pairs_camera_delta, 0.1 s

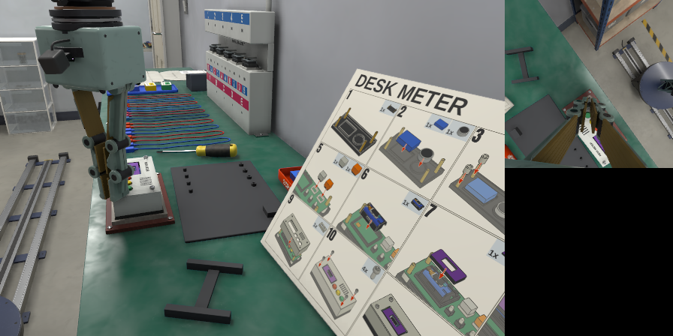R -225 26 605, -1 92 39, -91 -17 38, 8. Base. Camera 346, 1 -92 -40

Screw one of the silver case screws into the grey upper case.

position x=-4 y=-1 z=+2 rotation rx=-0.1 ry=+17.6 rz=+8.3 grip=-1 | base forward=+0 left=+0 turn_left=+0.0
